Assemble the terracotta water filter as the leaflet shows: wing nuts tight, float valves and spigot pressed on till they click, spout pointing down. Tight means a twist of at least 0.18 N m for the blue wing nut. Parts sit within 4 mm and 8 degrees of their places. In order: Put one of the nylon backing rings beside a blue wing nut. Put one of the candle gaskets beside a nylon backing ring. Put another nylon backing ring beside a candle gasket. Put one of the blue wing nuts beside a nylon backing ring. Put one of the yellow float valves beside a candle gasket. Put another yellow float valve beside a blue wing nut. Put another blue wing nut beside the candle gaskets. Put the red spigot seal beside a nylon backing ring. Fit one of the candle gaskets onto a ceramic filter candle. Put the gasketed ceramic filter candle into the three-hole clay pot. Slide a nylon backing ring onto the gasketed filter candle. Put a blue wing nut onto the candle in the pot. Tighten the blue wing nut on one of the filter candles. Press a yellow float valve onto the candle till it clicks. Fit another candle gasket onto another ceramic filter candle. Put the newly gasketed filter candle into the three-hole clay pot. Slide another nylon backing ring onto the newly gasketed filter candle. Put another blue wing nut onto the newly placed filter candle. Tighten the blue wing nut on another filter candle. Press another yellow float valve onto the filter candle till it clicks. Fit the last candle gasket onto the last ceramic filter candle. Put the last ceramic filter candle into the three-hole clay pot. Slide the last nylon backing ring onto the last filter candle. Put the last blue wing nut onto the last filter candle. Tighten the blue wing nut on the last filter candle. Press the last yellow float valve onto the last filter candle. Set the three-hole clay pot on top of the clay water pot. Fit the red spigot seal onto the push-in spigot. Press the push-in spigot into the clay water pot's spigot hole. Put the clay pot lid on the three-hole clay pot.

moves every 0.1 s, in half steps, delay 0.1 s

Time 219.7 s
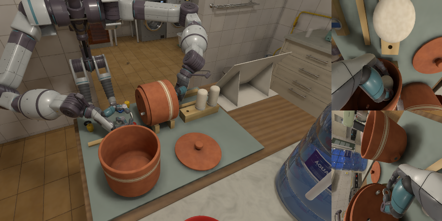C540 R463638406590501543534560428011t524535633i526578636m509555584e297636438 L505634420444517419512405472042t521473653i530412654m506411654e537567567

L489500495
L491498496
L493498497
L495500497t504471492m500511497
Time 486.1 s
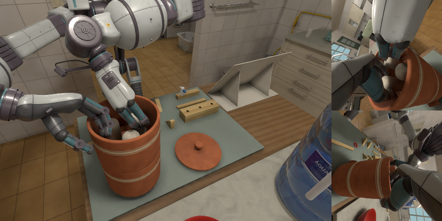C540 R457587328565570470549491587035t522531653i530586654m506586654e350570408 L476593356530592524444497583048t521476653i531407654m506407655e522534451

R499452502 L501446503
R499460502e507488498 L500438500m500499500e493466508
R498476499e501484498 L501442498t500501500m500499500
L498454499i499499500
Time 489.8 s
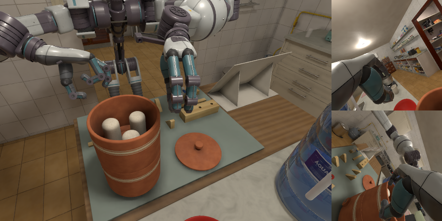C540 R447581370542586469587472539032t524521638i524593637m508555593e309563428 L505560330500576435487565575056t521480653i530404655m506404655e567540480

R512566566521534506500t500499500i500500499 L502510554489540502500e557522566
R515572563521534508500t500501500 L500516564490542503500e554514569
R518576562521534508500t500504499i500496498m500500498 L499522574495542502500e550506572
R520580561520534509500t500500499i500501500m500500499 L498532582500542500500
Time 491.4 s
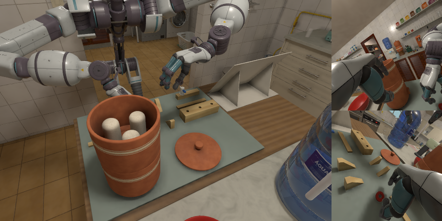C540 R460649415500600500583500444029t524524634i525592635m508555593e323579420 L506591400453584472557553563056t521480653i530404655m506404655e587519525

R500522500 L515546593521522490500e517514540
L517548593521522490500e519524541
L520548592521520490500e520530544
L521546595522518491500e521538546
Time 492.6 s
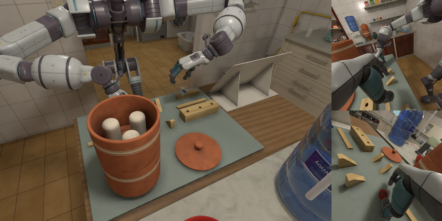C540 R460653415500600501583501444029t524524634i525592635m508555593e324582420 L520618460472593525586513550056t521480653i530404655m506404655e599545556

L527542578519512488500e505532532
L519546560516510491500e501524520
R500500500 L510546536511506493500e501516504
L505538515e501508498
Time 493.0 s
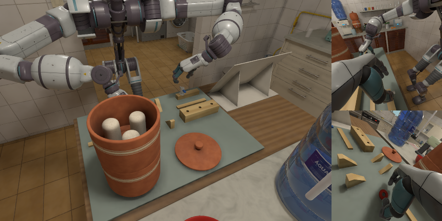C540 R460653415500600501583500444029t524524634i525592635m508555593e324582420 L525626475481591538590501545056t521480653i530404655m506404655e600552564

Le500504494
L500506500
hold
hold
R500502500
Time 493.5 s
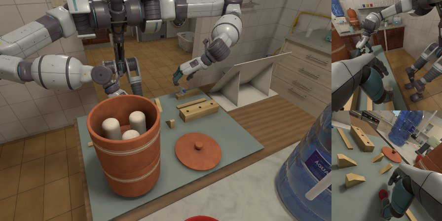C540 R460653415500600501583500444029t524524634i525592635m508555593e324582420 L526630476482590539590499544056t521480653i530404655m506404655e600553563

R501506498
R501510498
R501512498
R501512498
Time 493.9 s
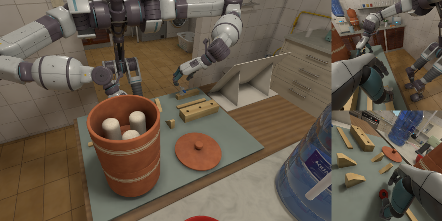C540 R460654415500600501583501444029t524524634i525592635m508555593e324583420 L526630476482590539590499544056t521480653i530404655m506404655e600553563

R501512498
R501512498
R501510498
R501510498
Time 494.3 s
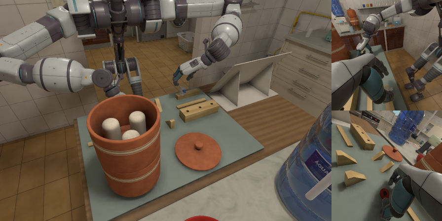C540 R460657414500600501583501444029t524524634i525592635m508555593e324584420 L526630476482590539590499544056t521480653i530404655m506404655e600553563

R500510500
R500510500
R500510500
R500510500
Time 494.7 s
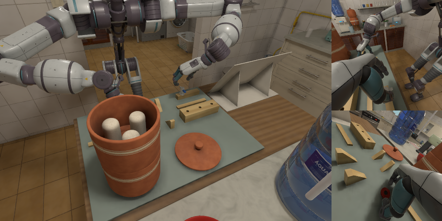C540 R460659414500600501583501444029t524524634i525592635m508555593e324585420 L526630476482590539590499544056t521480653i530404655m506404655e600553563

R500508500
R500504500
R500504500
R500504500
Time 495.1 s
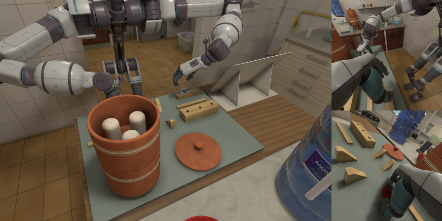C540 R460660414500600501583501444029t524524634i525592635m508555593e324586421 L526630476482590539590499544056t521480653i530404655m506404655e600553563

R500504500
R500504500
R500506500
R500500500
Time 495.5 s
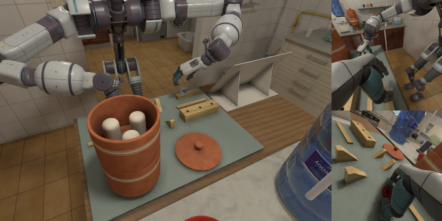C540 R460661414500600501583500444029t524524634i525592635m508555593e324586421 L526630476482590539590499544056t521480653i530404655m506404655e600553563

hold
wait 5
Rt500503500i500497501
Rt500504500i500495501
Ri500495500
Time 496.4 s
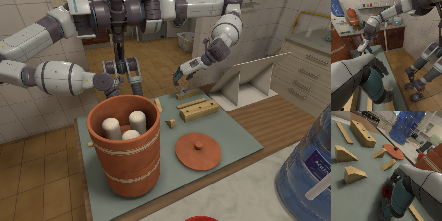C540 R460661414500600501583500444029t524524634i525592635m508555593e324587421 L526630476482590539590499544056t521480653i530404655m506404655e600553563

Rt501504500i501495500
Rt501504500i501495500
Rt500503500i500495500
Rt500503500i501495500
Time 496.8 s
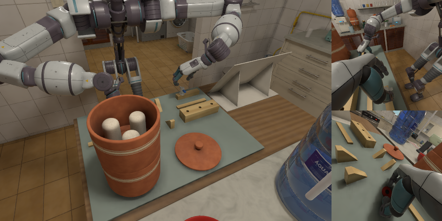C540 R460661414500600501583500444020t524529634i525585635m508555593e324587421 L526630476482590539590499544056t521480653i530404655m506404655e600553563

Rt500503500i501495500
Rt500499500i500499500
R500502500t500501499i500498499m500500498
Rt500502498i500497498m500499496
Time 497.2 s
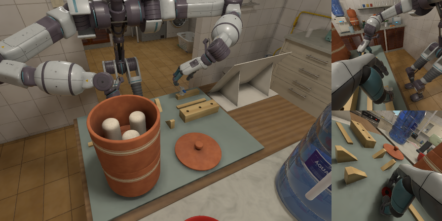C540 R460661414500600501583500444017t524531634i526582636m508555593e324586421 L526630476482590539590499544056t521480653i530404655m506404655e600553563

Rt500504499i500496499
R500502500m500500496
Rt500503499m500500496
Rm500500496
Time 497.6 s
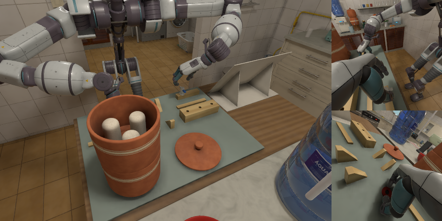C540 R460661414500600501583500444017t524531634i526582635m508554589e324587421 L526630476482590539590499544056t521480653i530404655m506404655e600553563

Rm500500496
hold
Rm501500497
Ri501495498m501501497
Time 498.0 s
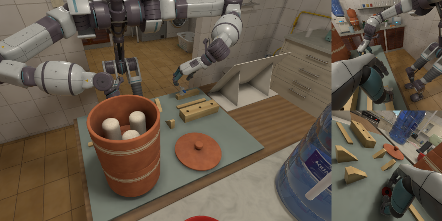C540 R460661414500600501583500444017t524531634i526582636m508554583e324587421 L526630476482590539590499544056t521480653i530404655m506404655e600553563

hold
Lt500498500
L503510499t500495500i500504500m500504500
L508526496t500494500i500505500m500505500
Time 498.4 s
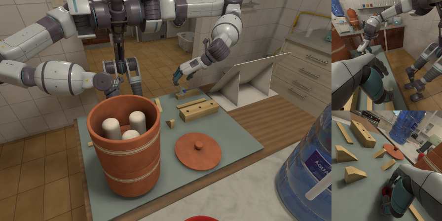C540 R460661414500600501583501444017t524531634i526582635m509555581e324587421 L526630476482590539590499544055t521480653i530404655m506404655e600553563

L510540495i500505500m500505500
L510542495t500496500m500501500e501518492
L506540496t501488498i500507499m500503499e501522492
L503538499t501500500i500501500m500501500
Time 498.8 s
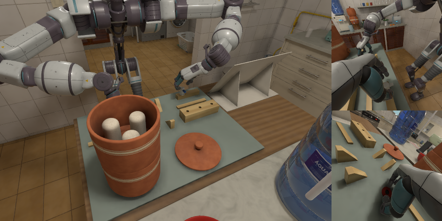C540 R460661414500600501583501444017t524531634i526582635m509555581e324587421 L527638475482590539590499544044t521474653i530409655m506408654e600555562

L500534500t500502500
L500532500
L500522500
Li500499500
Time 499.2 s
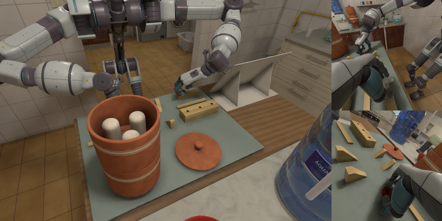C540 R460661414500600501583501444017t524531634i526582635m509555581e324587421 L527645475482590539590499544043t521473653i530411655m506409654e601558560

L500502500
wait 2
Lt500497500i500504500m500504500
Lt500496500i500505500m500505500
Li500505500m500505500
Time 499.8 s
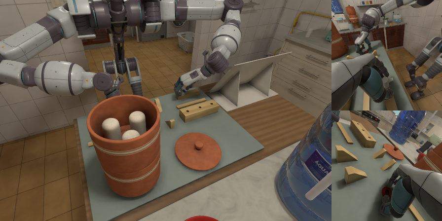C540 R460661414500600501583501444017t524531634i526582635m509555581e324587421 L527645475482590539590499544043t521473653i530410655m506410654e601558560

Lt500497500i500505500m500505500
Lt500497500i500505500m500505500
Li500505500m500505500
Lt500497500i500505500m500505500
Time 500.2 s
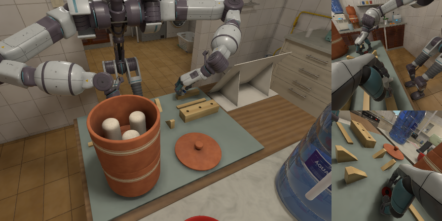C540 R460661414500600501583501444017t524531634i526582635m509555581e324587421 L527645475482590539590499544032t522469653i530417655m506417654e601558560

Lt500497500i500505500m500505500
Lt500497500i500505500m500505500
Lt500496500i500505500m500502500
Li500505500m500499500
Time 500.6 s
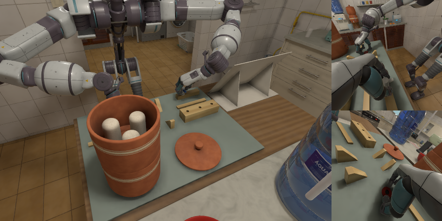C540 R460661414500600501583501444017t524531634i526582635m509555581e324587421 L527645475482590539590499544023t522466653i530423655m506422655e601558560

Lt499496500i500505500
Lt499496500i500506500
Lt500496500i500501500
Lt501495499i500505498m500503499
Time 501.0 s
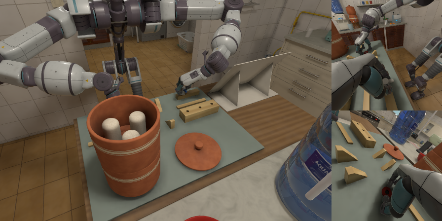C540 R460661414500600501583501444017t524531634i526582635m509555581e324587421 L527645475482590539590499544017t521462653i530428655m506421655e601558560

Lt502486496i500510496m500506498
Lt502478492i499516493m500509496
Lm500507497
Lt502479493i499516494m501508497
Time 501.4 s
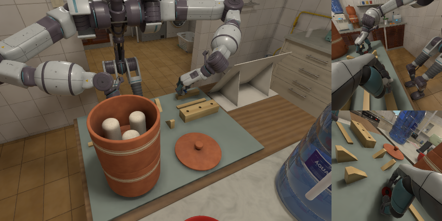C540 R460661414500600501583501444017t524531634i526582635m509555581e324587421 L527645475482590539590499544012t522459653i530429654m506424654e601558560

hold
hold
Lt503479493
hold
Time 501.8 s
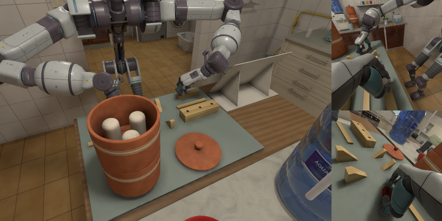C540 R460661414500600501583501444017t524531634i526582635m509555581e324587421 L527645475482590539590499544012t521459652i529430654m506424654e601558560

R500498500 L501490498
R500488500 L501474498
R500468500 L500460500
R500450500500502500500 L500454500
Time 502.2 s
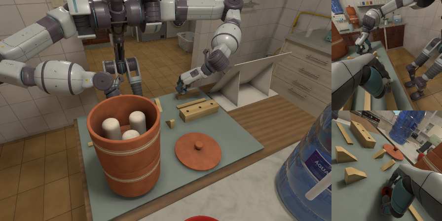C540 R460659414500600501583501444017t525531634i526582635m509555581e324586421 L527642475482590539590499544012t521459652i529430654m506424654e601558560

R498442499509506499500 L492450497496502501500
R496446499521510495500e487468502 L484446490487508502500
R493452495529514491500e483470506 L475452482477514504500
R493462495533516491500 L468468478473516505500
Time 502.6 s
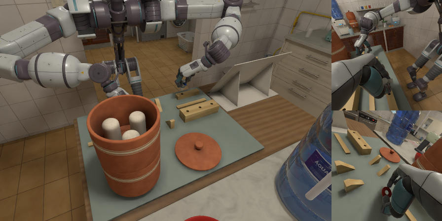C540 R460648414502600509580504440017t525531634i526582635m509555581e323581420 L526632474483593533591502541012t521459652i529430654m506424654e600556563

R493468495533518491500 L462478476470518506500t504478492i500517493m500509497
R493470495533518491500 L462482476468518507500t504479493i500516494m500508497
R493470495534518489500 L463482474466518507500t504476492i499517493m500509497
R494470498534516489500 L464482476466520507500t504473490i499519492m500510496
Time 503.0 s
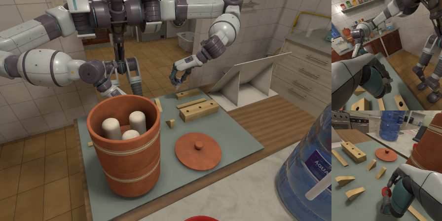C540 R459641415511594531572514432017t525531634i526582635m509555581e319578422 L518627468482597515595514527011t521459652i530430654m506424654e600556562

R492472497534516489500 L465482474466520505500t505470488i499521490m500511495e499494485
R492472497533518491500 L465482474468518505500
R491474495533518491500 L463482474468518507500t504473490i498520492m501511496
R492472497533516491500 L464484476466518507500t504478493i497516494m501509497
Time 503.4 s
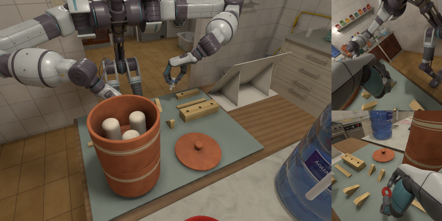C540 R458634415523583550565525428017t525531634i526582635m509555581e314578425 L510623461479598494597521510010t521458652i532431654m505425654e600555559

R492474499534516489500e480496514 L465484474466520507500t505475491i497518492m501510496
R494474500534518489500 L464484476466520507500t505471489i498521491m501511495
R492474499533518491500 L465484474466518507500t505470488i499522490
R492474499535518491500 L465486474468518505500i500517493m502513494
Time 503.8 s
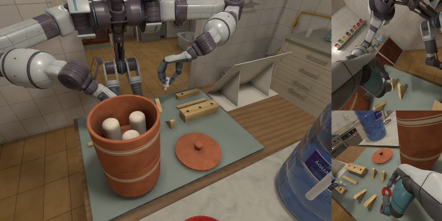C540 R457628415535568565558538428017t525531634i526582635m509555581e311577428 L503620455473593474596525490005t524456652i529435653m505425654e600556556

R492474499534518489500 L465484472468518505500
R494474500534516489500 L465484472466520507500t500483494i503511496m501510496
R491474501534516489500 L467486475466520507500t499483493m500506498
R493474502533518491500 L467486475466518507500t500479492i501514494m500507498
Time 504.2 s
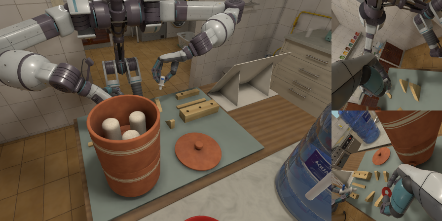C540 R456622416548548573553551432017t525531634i526582635m509555581e307579431 L495616449465583458592525471000t525451650i528437653m506429653e600558552

R493476502533518491500 L465486474466518507500t500476490i500516492m500508497e498508476
R493474502534516489500 L465486472466518505500t500479492i500514494m500507497
R490476503534516489500 L465486472468520505500t499484494i500512495m500507497
R492476504534518489500 L466486471468520505500
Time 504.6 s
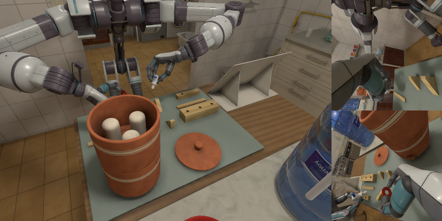C540 R455615416560527576549563439017t525531634i526582635m509555581e303580434 L488613443455570445587519454000t525451651i530437653m506429653e600560547

R497476508533516491500 L466486471466520507500t499482493i498513494
R504478512529514491500 L465486472466518507500t499484494i498512495
R512484519522510493500e494496504 L467488473468518507500
R521492525512506496500e501496498 L468488471468518505500i500513495
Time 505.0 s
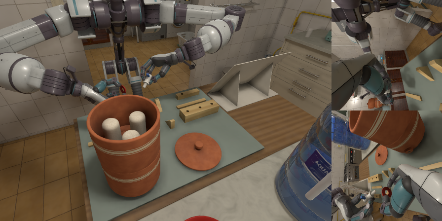C540 R456610418569507572546572449017t525531634i526582635m509555581e299581438 L480609437444554437578510439000t525451651i529436653m506430653e599565540

R520498522 L475490476473514505500t499482493i500514494
L481492482480510503500t499483494i500513495m501506498
R503502503 L488496491489506502500t499481493i500514494m501507497
Lt499483494i500513495
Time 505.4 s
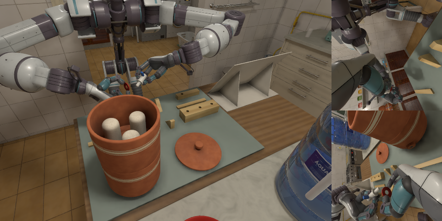C540 R459609421570504571546573450017t525531634i526582635m509555581e300581437 L475607432437541435572501431000t525451651i529437654m506429654e597570534

hold
Lt499482493
hold
R500500500503500499500
R503502499506498496500
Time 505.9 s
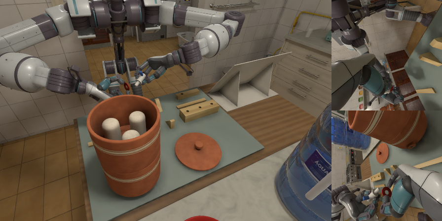C540 R459609421570504571546573450017t525531634i526582635m509555581e300581437 L474606432436541435572500430000t525451651i530437654m506429654e597570533

R503504497507494492500
R503504497510494491500 Lm500507497
R503504497509494493500 L501500498
R505504498509494493500
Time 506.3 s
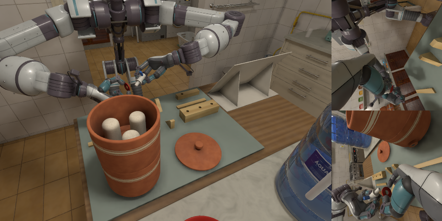C540 R459610421568497573551574455017t525531634i526582635m509555581e301584437 L474607432436541435572500430000t525451651i530437654m506429654e597570533

R505504498509494493500 Li499514494
R504504499510494491500
R505504498510494491500
R505504498510494491500
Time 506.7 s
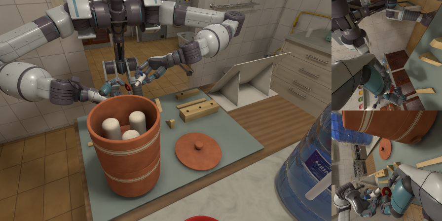C540 R460610421565489575557573462017t525531634i526582635m509555581e304588436 L474606432436541435572500430000t525451651i530437654m506430654e597570533

R504506499511494493500
R504504499509494493500
R504504499509494493500
R505504498510494491500
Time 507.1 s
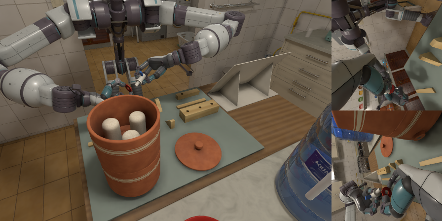C540 R461610420561480577562573470017t525531634i526582635m509555581e306593435 L474606432436541435572500430000t525451651i531437654m506430654e597570533

R505506498510494491500
R505506498509494493500
R504502499509494493500e515530499
R504504499511494493500
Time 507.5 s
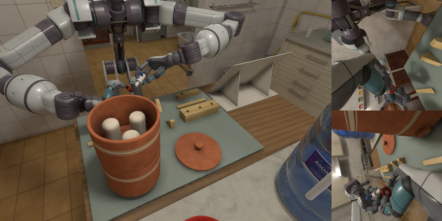C540 R462611420556472578567570477017t525531634i526582635m509555581e309598434 L474607432436541435572500430000t525451651i531437654m506430654e597570533

R504506499509494493500e518540502
R505502498509494493500 Lt499481493
R504504499507496494500e513530505 Lm500507498
hold
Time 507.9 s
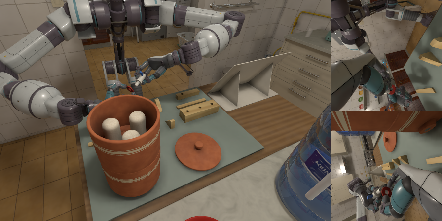C540 R462611420551464578571568485017t525531634i526582635m509555581e313605435 L474606432436541435572500430000t525451651i531437654m506429654e597571533

hold
Lm501507497
Lt500480492
R502498501
R506496500e506512500
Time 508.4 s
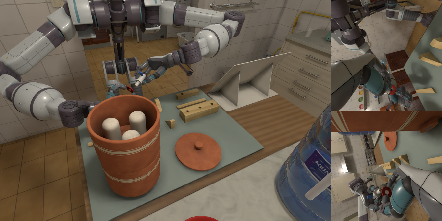C540 R463611420550462578572567486017t525531634i526582635m509555581e313607435 L474606432436541435572500430000t525452652i531437654m506430654e597570533

R510494502e510520502
R512494502503498499500e512522502
R511494500e512518502
R511496500e512518502
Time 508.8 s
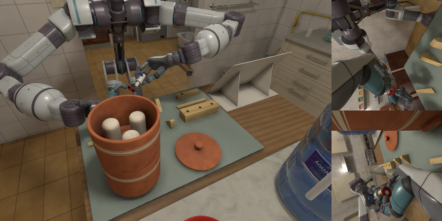C540 R464610420550462578573567487017t525531634i526582635m509555581e315610435 L474606432436541435572500430000t525452652i531437654m506430654e597571533

R511496500e510520502
R511494500e510520502
R511494500e510516502
R511492500501500498500e509508499
